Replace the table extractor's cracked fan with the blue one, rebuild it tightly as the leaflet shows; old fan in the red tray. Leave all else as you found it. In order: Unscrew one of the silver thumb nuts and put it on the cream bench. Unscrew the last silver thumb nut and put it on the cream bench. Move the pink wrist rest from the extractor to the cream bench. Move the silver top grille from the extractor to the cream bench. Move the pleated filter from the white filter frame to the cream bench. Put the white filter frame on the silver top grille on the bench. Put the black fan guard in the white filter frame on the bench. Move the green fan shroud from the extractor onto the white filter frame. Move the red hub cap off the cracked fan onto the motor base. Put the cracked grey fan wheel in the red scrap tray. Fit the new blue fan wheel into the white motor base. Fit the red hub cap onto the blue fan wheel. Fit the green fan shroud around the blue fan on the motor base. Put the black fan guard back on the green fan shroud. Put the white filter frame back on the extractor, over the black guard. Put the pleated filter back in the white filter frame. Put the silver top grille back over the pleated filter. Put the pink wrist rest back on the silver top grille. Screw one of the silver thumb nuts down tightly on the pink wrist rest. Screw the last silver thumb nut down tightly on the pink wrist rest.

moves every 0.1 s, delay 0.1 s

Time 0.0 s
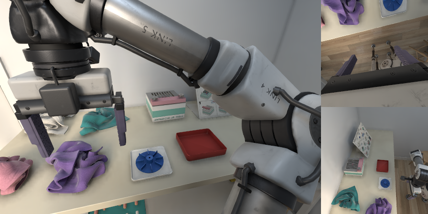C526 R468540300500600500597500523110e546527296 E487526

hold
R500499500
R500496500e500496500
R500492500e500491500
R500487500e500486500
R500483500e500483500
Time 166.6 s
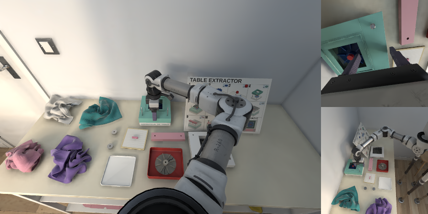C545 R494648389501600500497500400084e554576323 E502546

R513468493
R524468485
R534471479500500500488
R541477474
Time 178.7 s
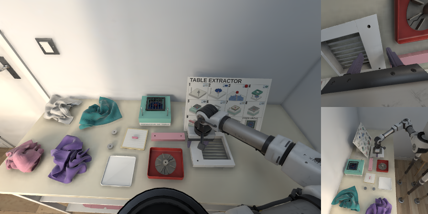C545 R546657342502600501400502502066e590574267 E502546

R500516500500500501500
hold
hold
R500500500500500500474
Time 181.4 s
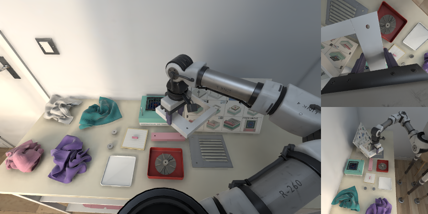C545 R513610348501600500428501431050e581552285 E502546

R463499541500469500500
R469508546500470500500
R476516550500471501500
R482521551501473501500
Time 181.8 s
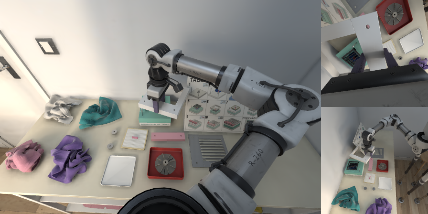C545 R498610365501600499464500407050e569554305 E502546

R488527548501475500500
R493531543502479500500
R497531530501488500500
R500527517501496500500
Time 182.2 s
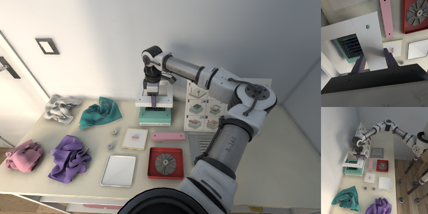C545 R493622384500600499498499400050e556564320 E502546

R501516507
hold
hold
R501500500
hold
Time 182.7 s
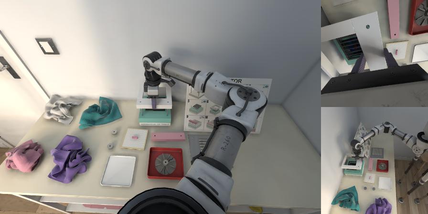C545 R494626386501600500498500400050e556566321 E502546

hold
R500505500
R500510500
R500513500
R500513500
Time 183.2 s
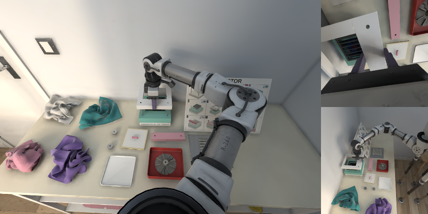C545 R494628386501600500498500400050e556567321 E502546

R500513500
R500512500
R500508500
hold
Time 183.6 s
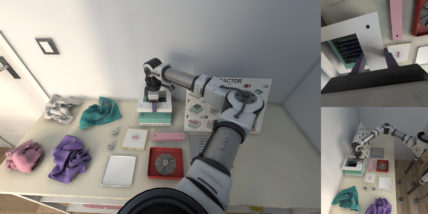C545 R494634386501600500498500400050e556570321 E502546

hold
hold
R500513500
R500527500
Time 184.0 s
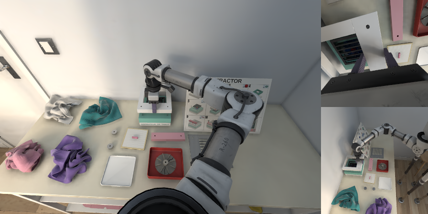C545 R494635386501600500498500400050e556570321 E502546

R500531500
R500524500500500500512
R500512500
R500504500
